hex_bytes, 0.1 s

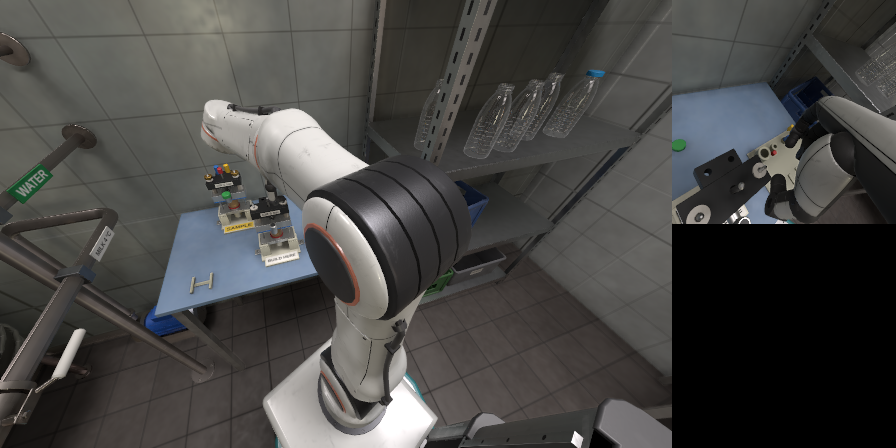R -138 432 559, -1 100 0, 69 0 72, 30, tips 23 31 157, 23 102 159, 9 62 105, -14 57 94, -30 55 84. Base. Camera 1461, 0 70 71, 100 0 0

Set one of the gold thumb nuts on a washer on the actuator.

7488C985F7F97FF923C6F800800800800800800800800800800800800800800800800800800
